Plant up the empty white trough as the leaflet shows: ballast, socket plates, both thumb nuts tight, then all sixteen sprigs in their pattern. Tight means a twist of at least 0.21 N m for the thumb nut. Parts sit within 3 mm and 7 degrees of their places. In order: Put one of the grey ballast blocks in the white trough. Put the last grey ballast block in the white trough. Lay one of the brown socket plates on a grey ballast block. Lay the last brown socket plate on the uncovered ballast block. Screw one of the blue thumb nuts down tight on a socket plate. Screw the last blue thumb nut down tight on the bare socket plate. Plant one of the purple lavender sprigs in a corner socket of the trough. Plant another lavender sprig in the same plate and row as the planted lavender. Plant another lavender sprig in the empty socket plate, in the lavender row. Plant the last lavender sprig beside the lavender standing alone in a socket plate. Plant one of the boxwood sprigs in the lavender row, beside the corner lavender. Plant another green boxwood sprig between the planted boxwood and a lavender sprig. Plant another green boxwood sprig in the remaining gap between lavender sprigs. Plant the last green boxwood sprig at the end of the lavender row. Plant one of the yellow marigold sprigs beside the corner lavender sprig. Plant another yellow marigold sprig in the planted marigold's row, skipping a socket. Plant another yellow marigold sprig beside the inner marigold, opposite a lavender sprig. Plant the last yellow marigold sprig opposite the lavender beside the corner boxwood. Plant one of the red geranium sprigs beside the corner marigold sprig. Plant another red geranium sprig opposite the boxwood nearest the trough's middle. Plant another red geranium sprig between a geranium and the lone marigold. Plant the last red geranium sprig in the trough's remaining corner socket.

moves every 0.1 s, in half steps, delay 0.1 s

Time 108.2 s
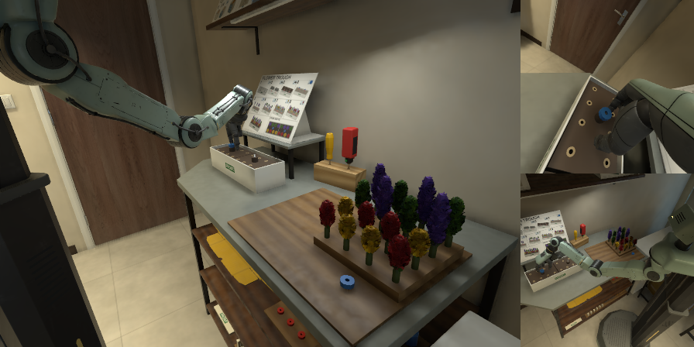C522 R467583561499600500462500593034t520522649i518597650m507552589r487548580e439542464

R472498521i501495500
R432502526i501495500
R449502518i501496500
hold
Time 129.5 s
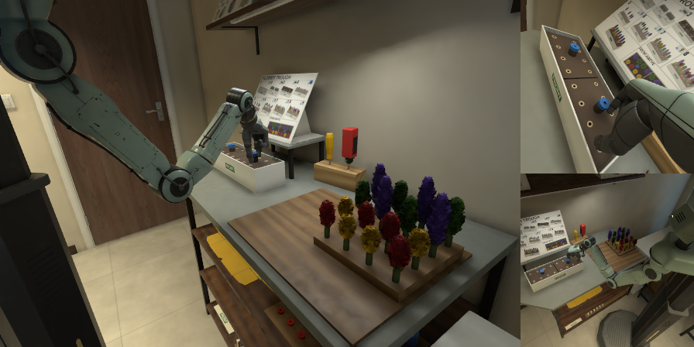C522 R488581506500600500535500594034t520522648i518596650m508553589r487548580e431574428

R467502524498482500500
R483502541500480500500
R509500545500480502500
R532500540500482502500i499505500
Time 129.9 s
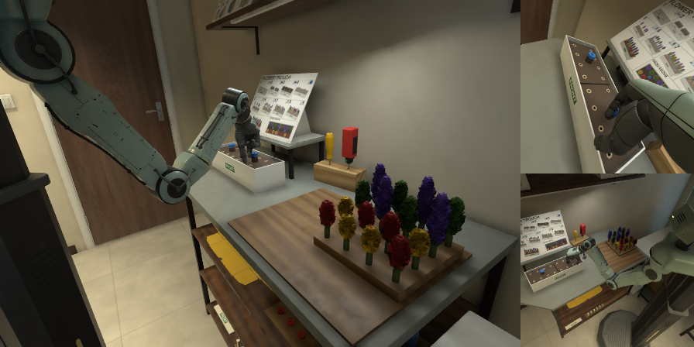C522 R481581511500600500519500598029t520522648i520586650m508553589r487548580e432572431

R548500522500482500500
R557500499500484498500i498507500
R553500473500486500500i498501500
R535500455500484500500
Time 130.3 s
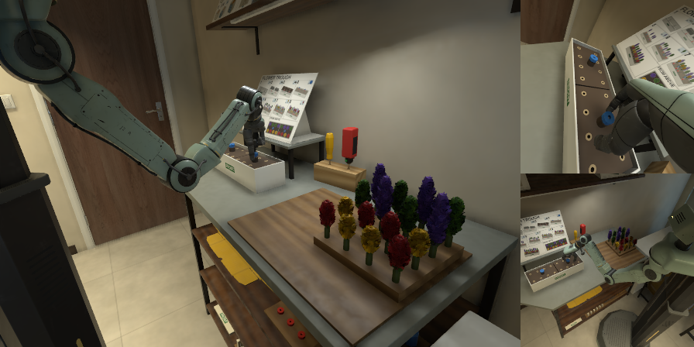C522 R490582514500600499505501600034t520522649i519597650m508553589r487548580e440567433

R505498452500482500500i500494500
R479498462500482500500i501493500
R461500484500482500500i501492500
R457502510500480500500i500496500
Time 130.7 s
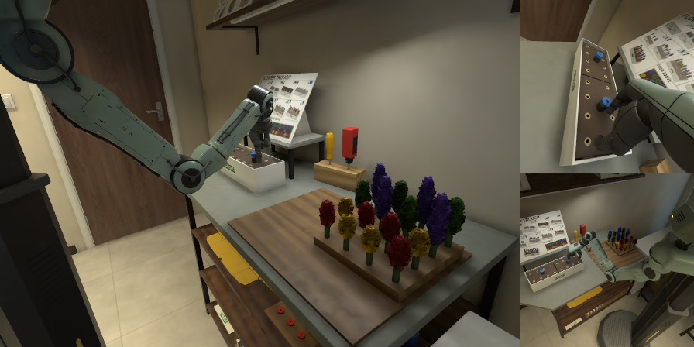C522 R492581505500600500493500600032t520522648i519592650m508553589r487548580e441568429

R471502534498480500500i500499500
R490502545498482500500i500501500
R515502546500482502500i500505501
R529500543500484500500i499508501
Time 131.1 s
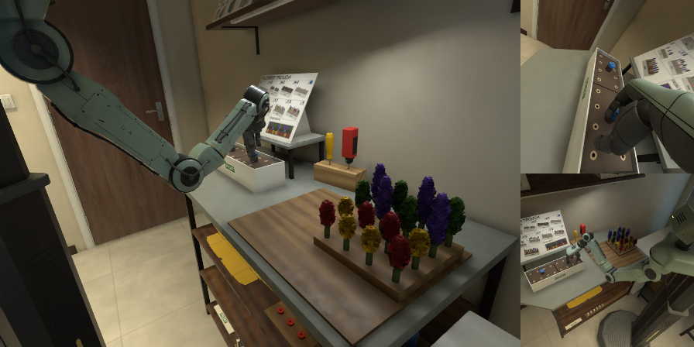C522 R485582512500600500477500597027t520522649i521583649m508553589r487548580e442565435

R524500542500492498500i497510501
R510502535500500500500i497505500
R500500516i499501500
R497498503i500498500
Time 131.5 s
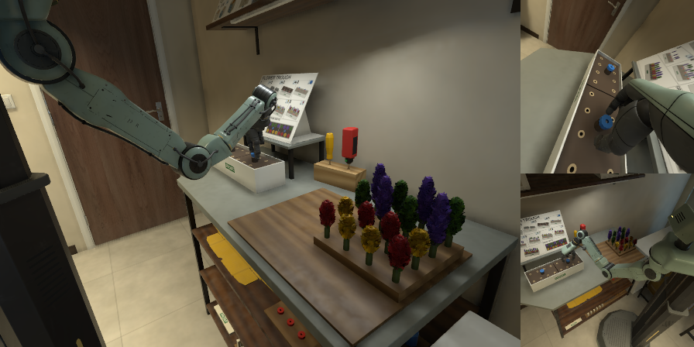C522 R489582519500600499471501596032t520522648i519594650m508553589r487548580e445560439

R496498501
hold
hold
R501500498
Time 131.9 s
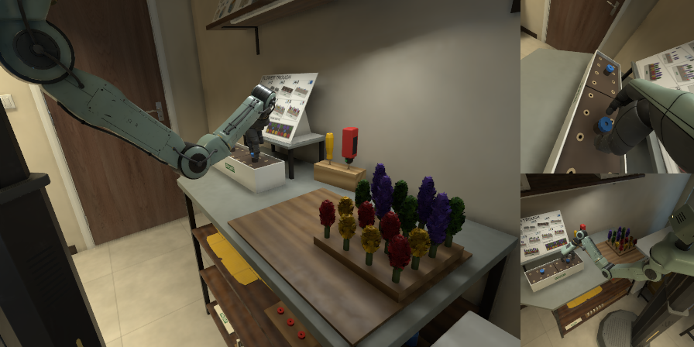C522 R488582520500600500471500596032t520522648i519592650m508553589r487548580e444560439

R505498485
R510498473
R525500476
R537500483
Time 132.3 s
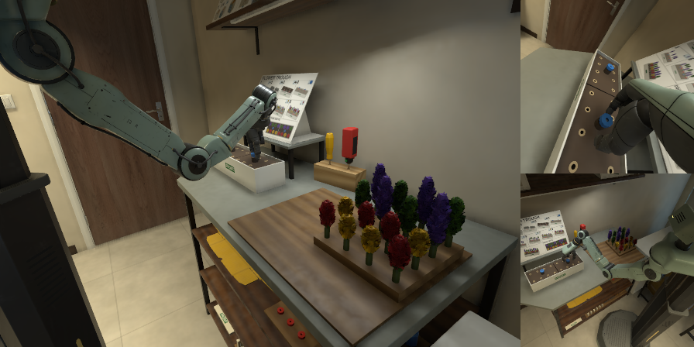C522 R489582516500600500471500596032t520522648i519592650m508553589r487548580e445561437

R533500474i501495499
R519500460i501493499
R499500453i501492499
R478500458i502491499
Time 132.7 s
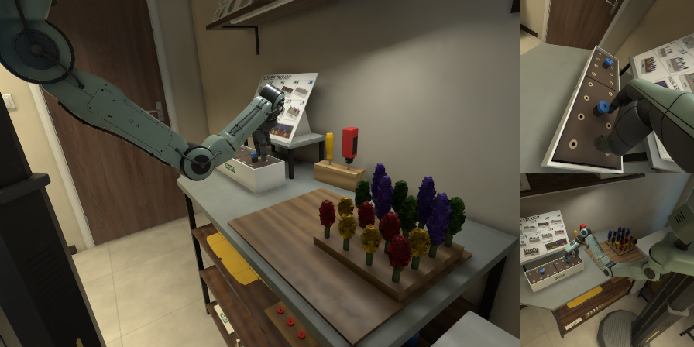C522 R496582510500600500472500596033t520522648i518595650m508553589r487548580e447562433

R458500479
R453500503i501499500
R464502523i500502501
R478504538i499503501
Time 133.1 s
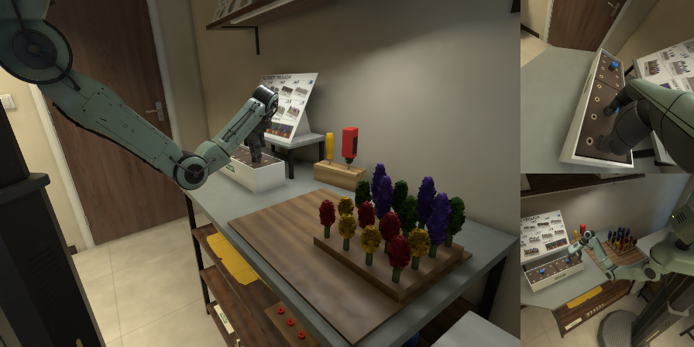C522 R488582507501600500472500596029t520522648i521587649m508553589r487548580e442566432

R500500543i499505501
R520500541i498507501
R537500526i497508500
R551500507i497504500
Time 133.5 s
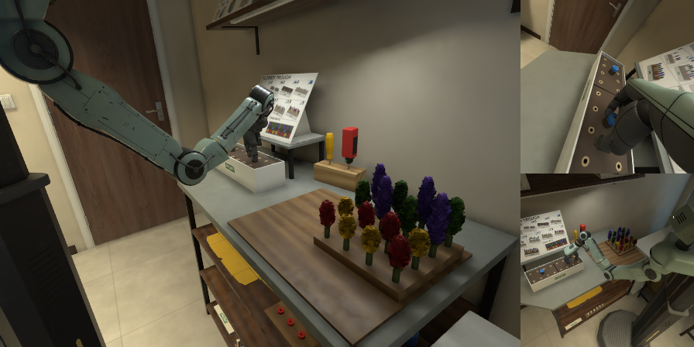C522 R487582514500600499470500596030t520522649i522590650m508553589r487548580e443563436

R547500481i498499500
R530498462
R506498455i500495500
R485500460i501493499
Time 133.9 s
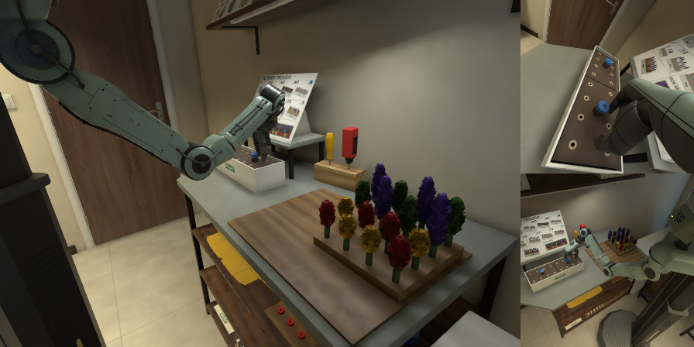C522 R496582511500600500471500596034t520522648i518597650m508553589r487548580e448560435

R465502473i501492499
R454502486i500496499
R462502488
R488502484
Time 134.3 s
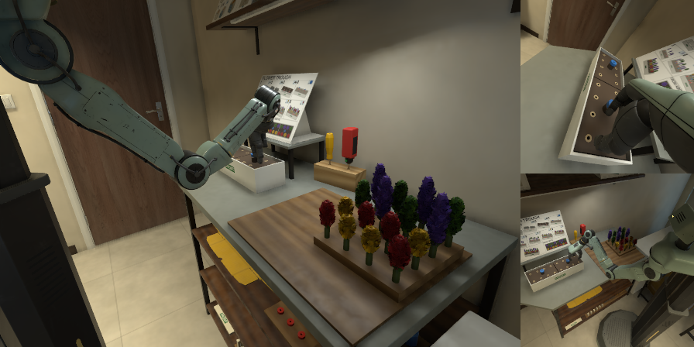C522 R489582505501600500472500596030t520522648i519589649m508553589r487548580e443566430

R534500494i500502500
R565500515i500502501
R551498552
R512500577
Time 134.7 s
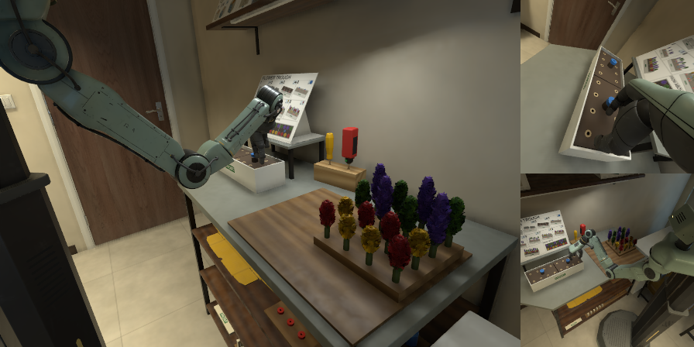C522 R497582506500600500472500596031t520522649i519591650m508553589r487548580e449560434

R463500570
R433500547
R450500522
R483500506
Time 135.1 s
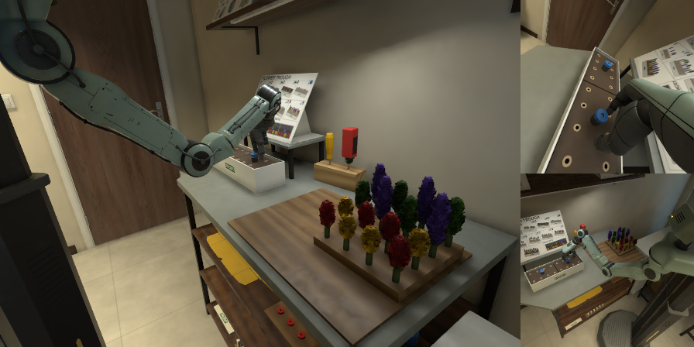C522 R490582519500600499471501596031t520522649i519591650m508553589r487548580e446559439

hold
hold
R498498500t500501500i500497500
R498496499t500505500i500494500
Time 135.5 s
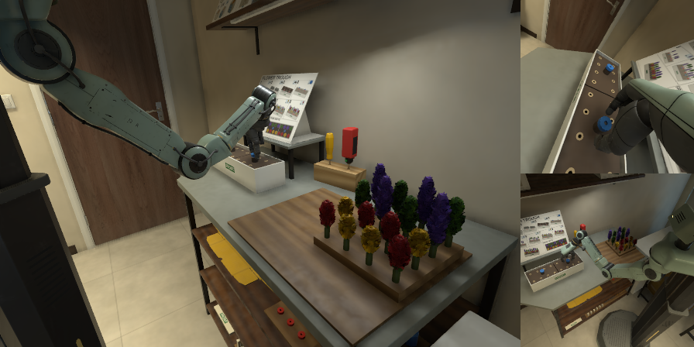C522 R489582520500600500471500596031t520522648i519591650m508553589r487548580e444560439

Ri500494500
R500502500t500504500i501494500
Rt500503500i501494500
Rt500503500i501494500
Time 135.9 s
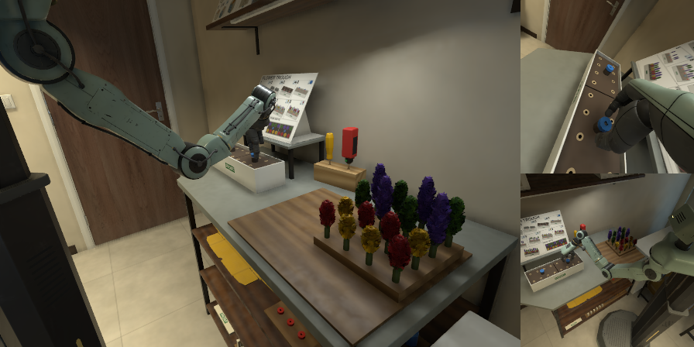C522 R488582519500600500471500596023t520526649i520585650m508553589r487548580e444560439

R500500500t499504500i500494500
Rt499504500i500494500
Rt500504500i500494500
Rt500504500i500499499
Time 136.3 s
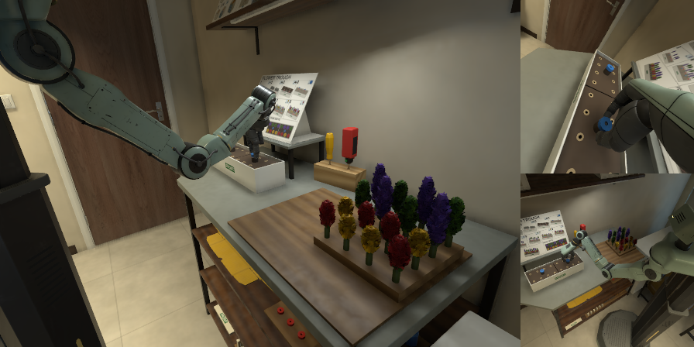C522 R488582520500600500471500596016t519530649i521578651m508553589r487548580e444560439

Rt500504500
R500500498500506500500t500503499i501493498
R500500500500536500500t501511497i502484496m500500497r500501497
R500500500500568500500t502518495i504476493m500500496r500500496
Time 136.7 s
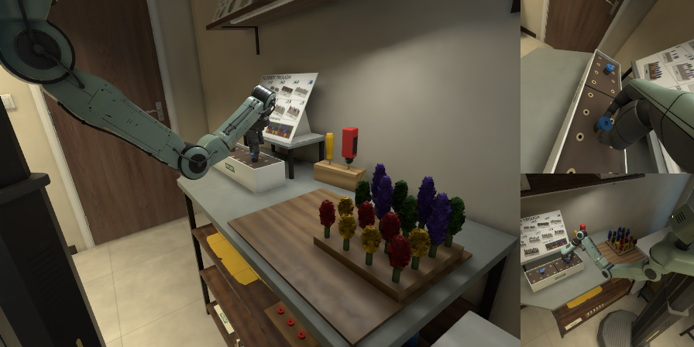C522 R488582520500600500477500597013t519533648i521577650m508553589r487548580e442563438

R500500498500580500500t503520494i504477492m500500496
R500500498500582498500t505520494m500500496r500500497
R501500498500582498500i503478493m500500496r500500497
R503500495500582498500t508520495m500500496r500500497
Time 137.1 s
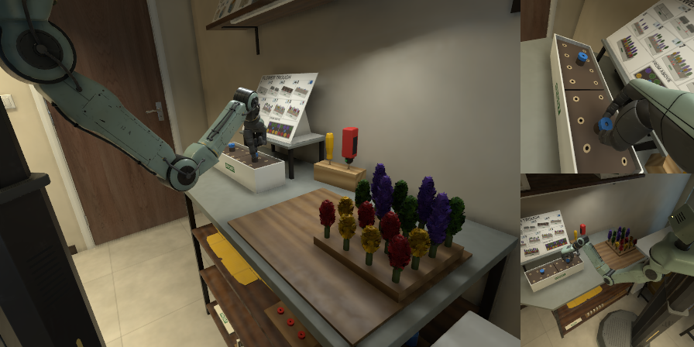C522 R488582520500600500529500596010t515534648i522574650m508553584r487548575e434569435

R501500496500580498500m500500496r500501497
R499500496500568498500t509520494m500500496r500501497
R499500496498536499500
R500500498498510500500t509520494m500501497r500501497
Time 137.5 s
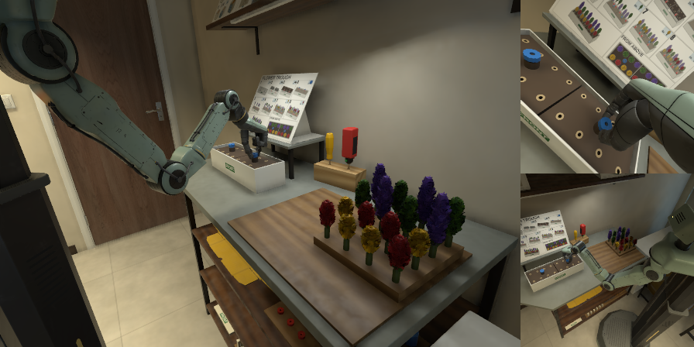C522 R489582520500600501577499564010t516534648i523574651m508553579r487549571e426571437

R500500498498502500500
hold
R499500496498514500500t510520494i502479492r500502498
R499500496498546500500
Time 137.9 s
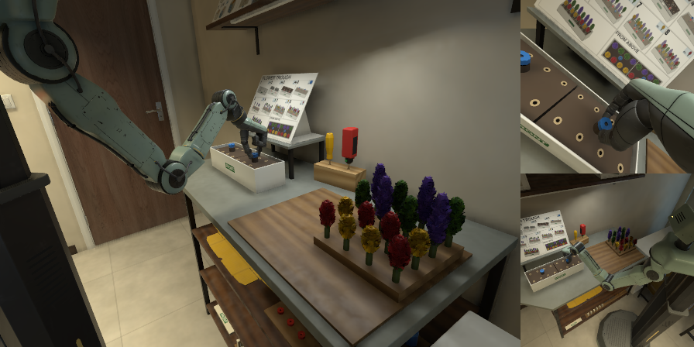C522 R489582520500600501581500559011t516534648i523574651m508554576r487550568e425571438

R497500497498566500500
R498500499498548500500
hold
Rt512521494
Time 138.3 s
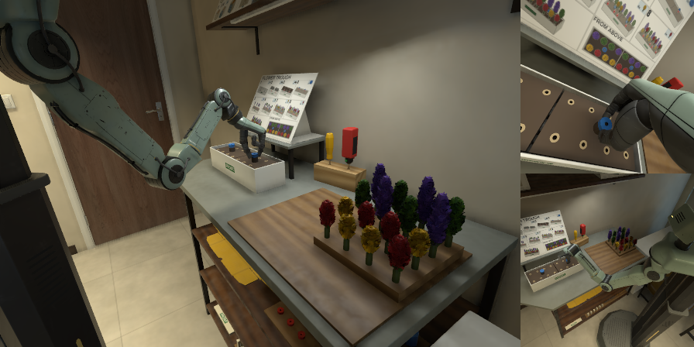C522 R489582520500600501596500528011t515534648i523574650m508554576r487552567e423569443

hold
R497498497498506500500
R497500497498528500500t514521494
R497500497498548500500
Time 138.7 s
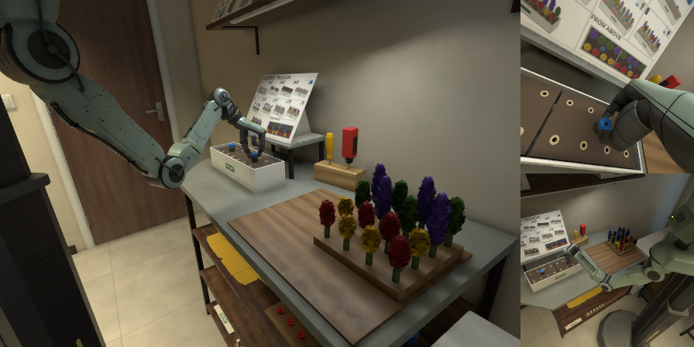C522 R489582520500600500596500526011t516534648i523574650m508554576r487552567e423569443

R496498499500536500500
hold
R498500499498504500500
Rt515521494
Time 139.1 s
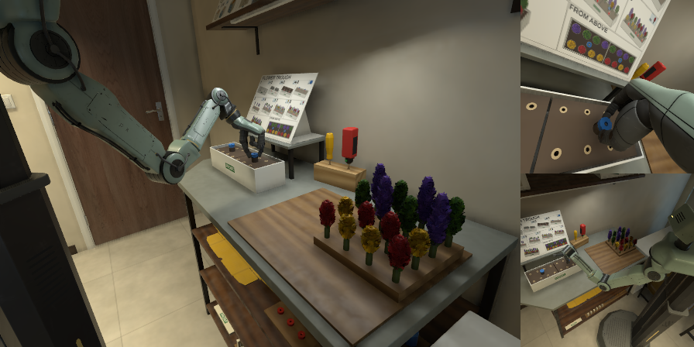C522 R489582519501600501600499504011t516534648i523574650m508554576r487552567e422567447

Rt512516496i501484495
R496498499t504505499i500495499
R496496499499502502500t500499500i500501500
hold
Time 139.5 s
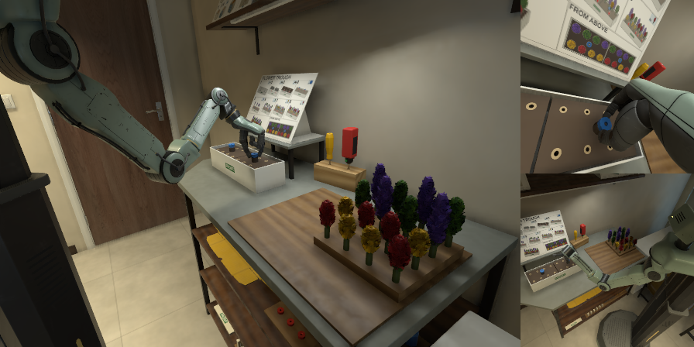C522 R489582519500600500600500504013t516533648i523576651m508554576r487552567e422566447

Rt500499500
Rt500499500i500499499
R500494500t500497500i500501499
R501470498t501494500i498507499m500499504r500498504
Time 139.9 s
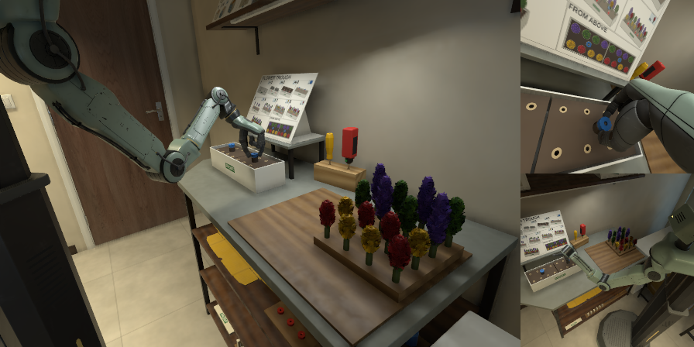C522 R488582519500600500600500503016t516532648i523578650m508554576r487552567e423566448

R508448490t502491500i497511499m500500507r500497507
R534446461500498500500t502490501i497512500m500500507r500497508
R562456432500496500500t502494500i499507500m500500507r500499507
R579468416500494502500t502498500i500502500m500499506r500499505
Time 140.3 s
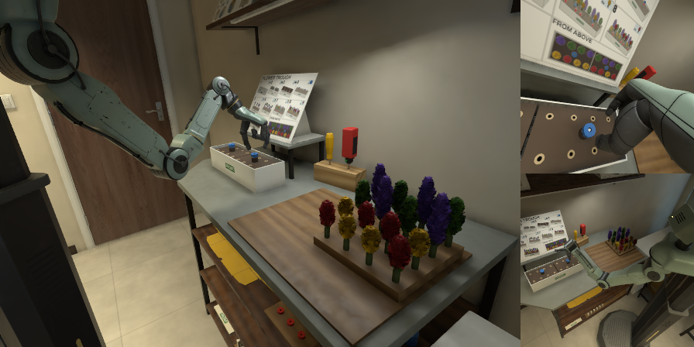C522 R494572513500600500600500504031t518522649i520590650m508554583r487549575e426564448

R585480408m500499505r500500504
R585486406498496500500
R585488408498494499500
R585490408500496498500
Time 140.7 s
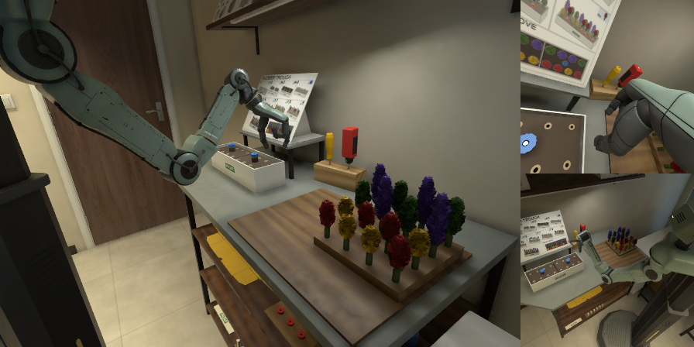C522 R515567490500600500600500509031t519521648i520591650m508552589r487549580e439565437

R585490408500496500500
R585490408500496500500
R585490408500496498500
R583488409500494498500
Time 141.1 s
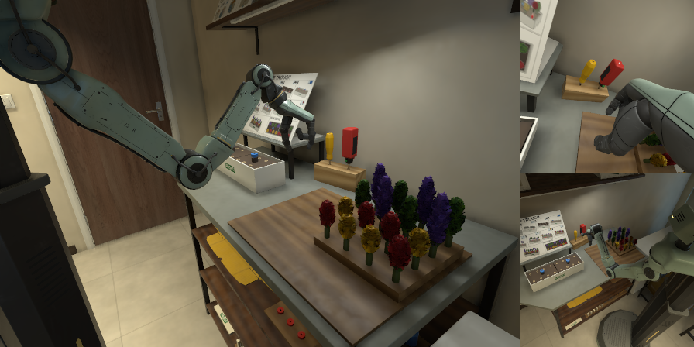C522 R534565469499600500599501512031t519521648i520591650m508552589r487549580e449563427

R583488409
R585490406500496500500
R585490406502496500500
R585490408501496498500
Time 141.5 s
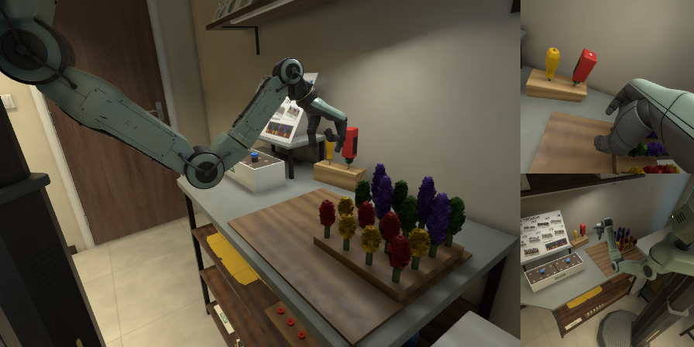C522 R553563448499600500599501516031t519521648i520591650m508552589r487549580e461558416

R583490409500496498500
R580488411500496498500
R575490419500496498500
R561492434500496498500
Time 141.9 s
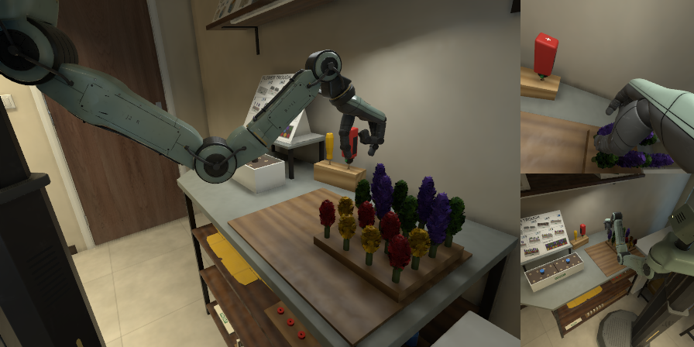C522 R569561431499600500598501519031t519521648i520591650m508552589r487549580e469552408

R542494453
R521496477
hold
R500500502
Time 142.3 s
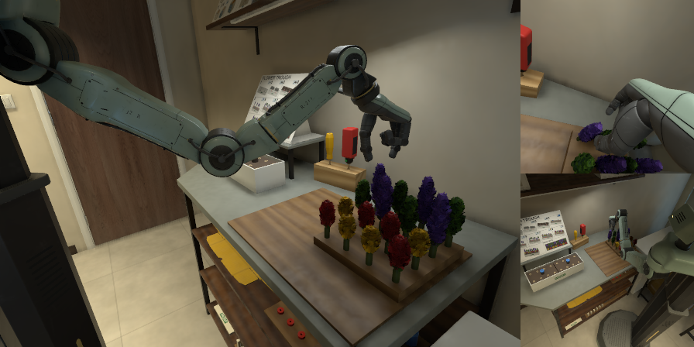C522 R577560422499600500598501521031t519521648i520591650m508552589r487549580e475545402

R500500502
R500502500t500501500i500499500
R500518500501500498500t500504500i500496500
R500534502
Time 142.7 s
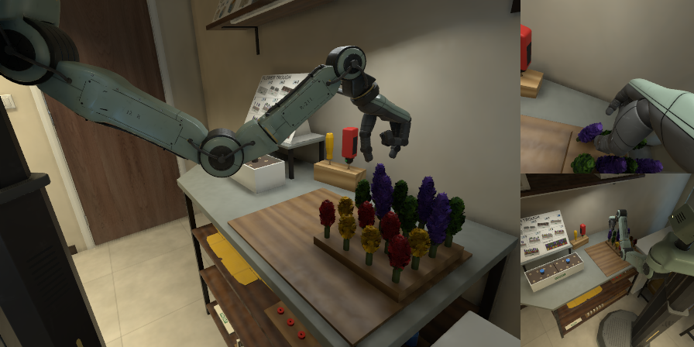C522 R577561422500600500598500521030t520522648i520590650m508552589r487549580e474547402

R500540502t500504500i500496500
R500538502t500504500i500496500
R500530500
R500520498t500503500i500496500
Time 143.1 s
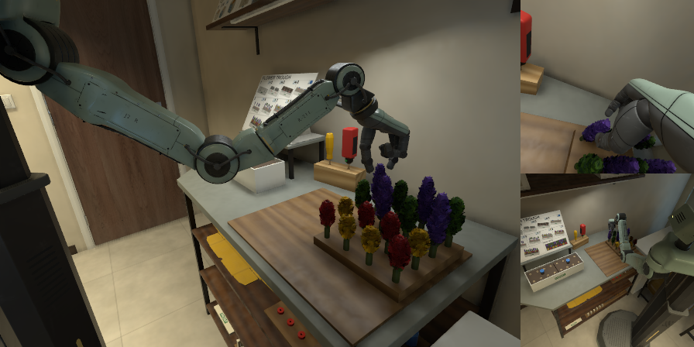C522 R578570422500600500598500521022t520527648i520585650m508552589r487549580e472550401

Rt500503500i500496500
R498502500t500503500i500496500
Rt500503500i500496500
Rt500503500i500496500
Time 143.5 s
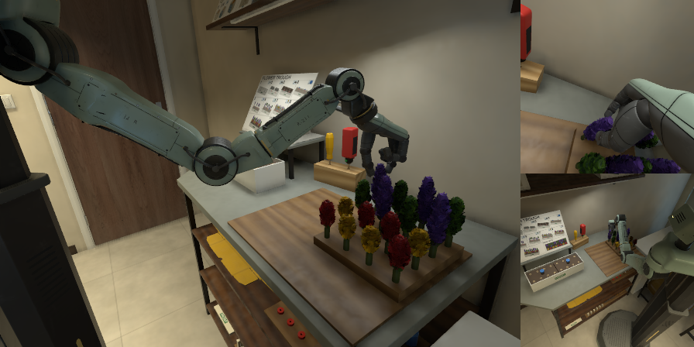C522 R577571422501600500598499521017t520530649i520581650m508552589r487549580e471550401

Rt500501500i500499500
Rt500505499i501495499m500500498r500500498
Rt500510498i501490498m500500496r500500496
Rt501512497i502489497
Rt501513497i502488497m500500496r500500496
Rm500500496r500500497
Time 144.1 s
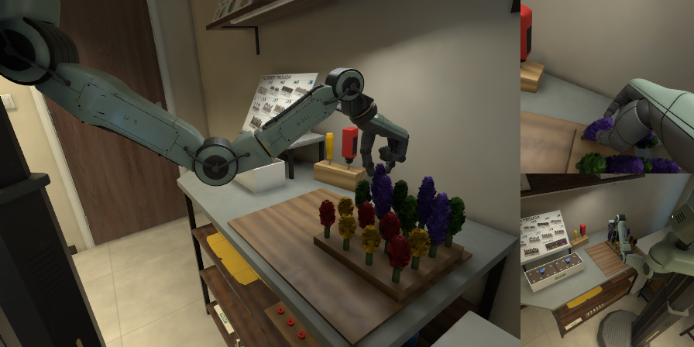C522 R577571422501600500598499521015t520531648i521579650m508552586r487549576e471550401

Ri501488497m500500496r500500497
Rm500500496r500501497
hold
Rm500500496r500501497
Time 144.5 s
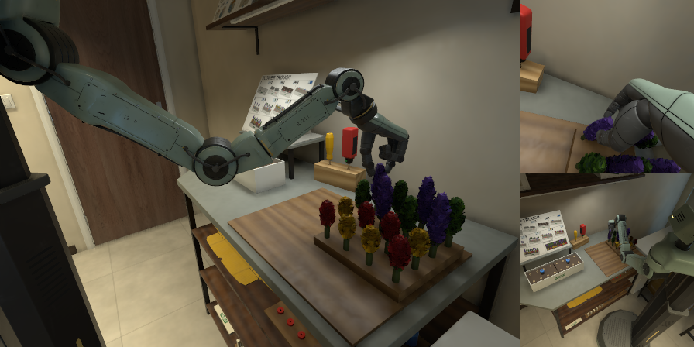C522 R577571422501600500598499521015t520532648i520579650m508553581r487549572e471550401

R500486498
R500462498m500501497r500501497
R500438500
R498424500
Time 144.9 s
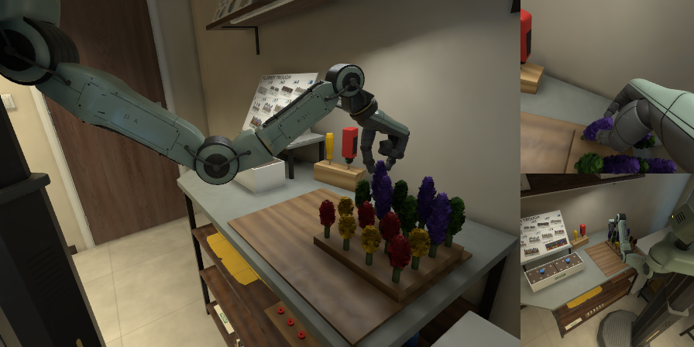C522 R577567422501600500598499521015t520532648i520579650m508553577r487550569e472549401

R486424518
R464438549500498500500
R445456579
R430478597499496502500
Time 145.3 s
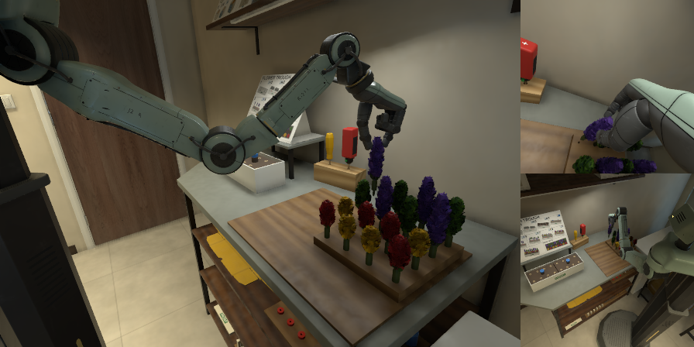C522 R574551427501600501598499521015t520532648i520579650m508554576r487551568e475544405

R425490602499496502500
R426494604500496502500
R426494604500496502500
R425496602
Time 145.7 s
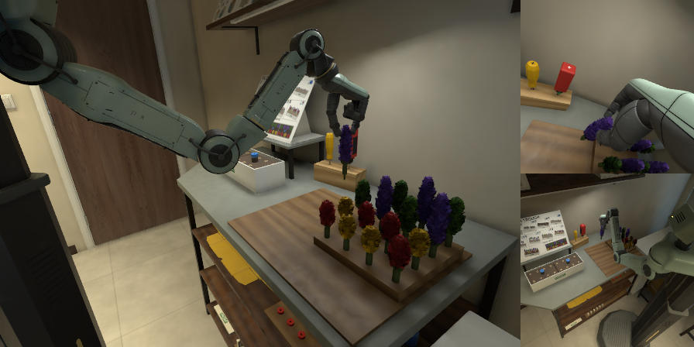C522 R556547451501600500597499524015t520532648i520579650m508554576r487551568e467550420

R425494602500496502500
R426492604
R425494602499496502500
R425494600
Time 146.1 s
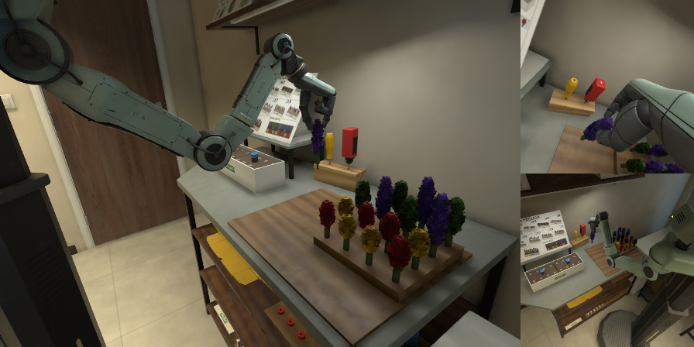C522 R540546474501600500597499526015t520532648i520579650m508554576r487551568e459551433

R427492601500496500500
R427492601
R427492599500496502500
R427492599500496502500
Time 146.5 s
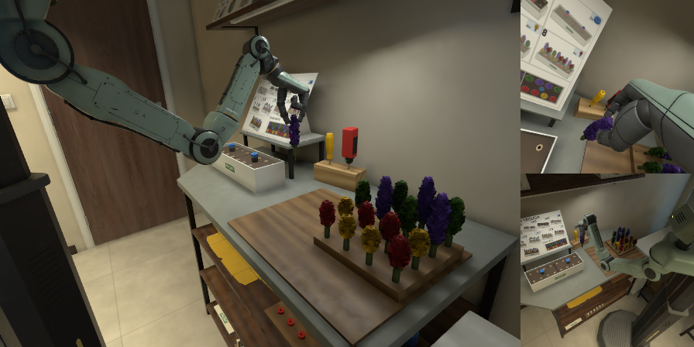C522 R523544497501600500596499528015t520532648i520579650m508554576r487551568e451550447

R427492599500496500500
R427492601500496500500
R427492601
R425492600502496500500
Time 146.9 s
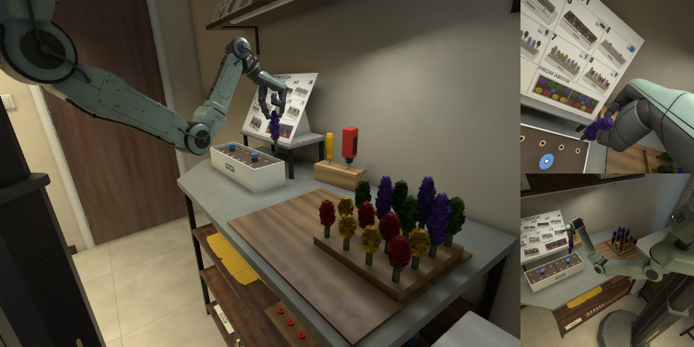C522 R507542520500600500595500531015t520532648i520579650m508554576r487551568e441545459

R425492600
R427492599502496501500
R427492599500496502500
R427492599
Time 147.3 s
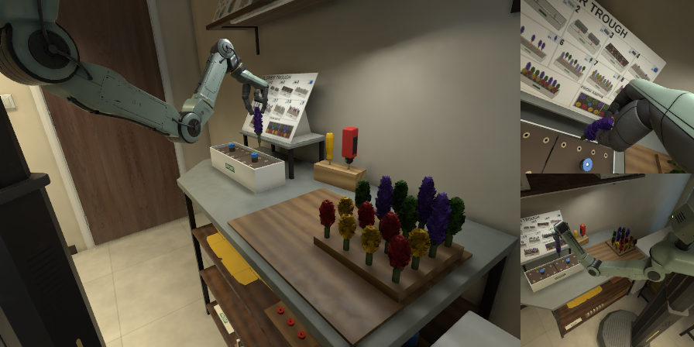C522 R490541542500600500594500533015t520532648i520579650m508554576r487551568e432537471

R427492601502496500500
R427492601
R430492595502496500500
R436492585
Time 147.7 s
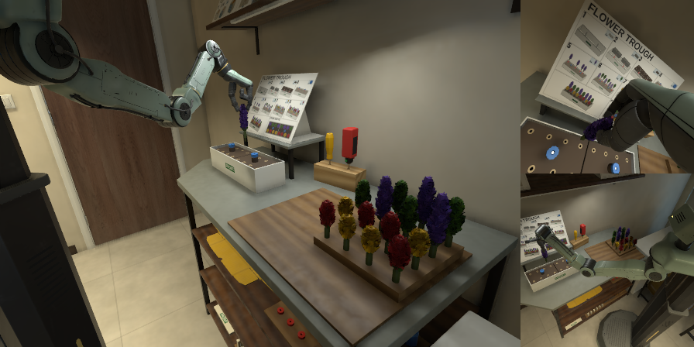C522 R474539565499600499593501536015t520532648i520579650m508554576r487551568e422524482

R443494579502498500500
R454500566
R463504554502498500500
R468508549
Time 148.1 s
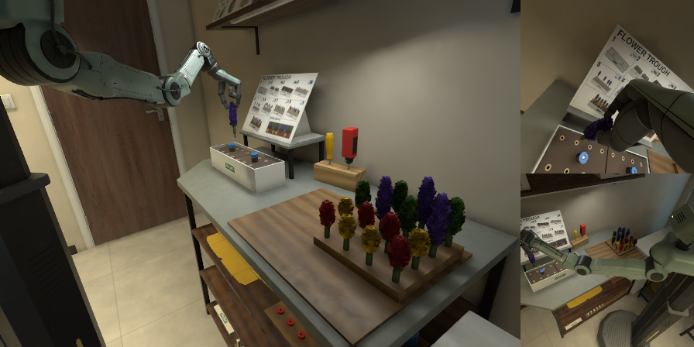C522 R463539580500600499593501537015t520532648i520579650m508554576r487551568e417512487

R477520534504498499500
R491540514
R500540502
R504518501
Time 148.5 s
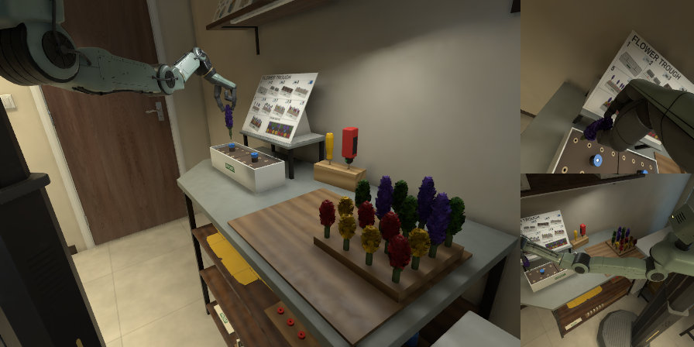C522 R457544587500600499593500538015t520532648i520579650m508554576r487551568e413505490

hold
hold
R500500498
hold
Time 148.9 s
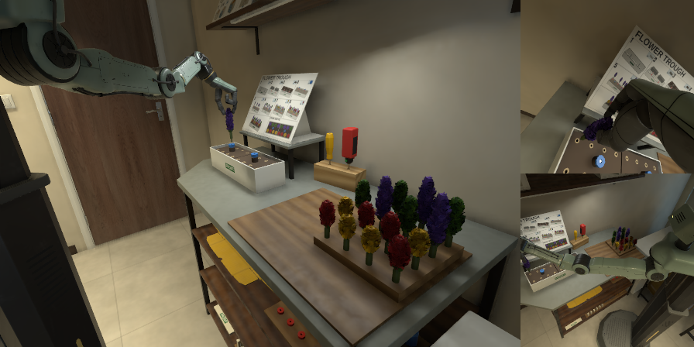C522 R458546588500600500593500538015t520532648i520579650m508554576r487551568e414506489

R500502500
R499510502
R497520503
R497522503
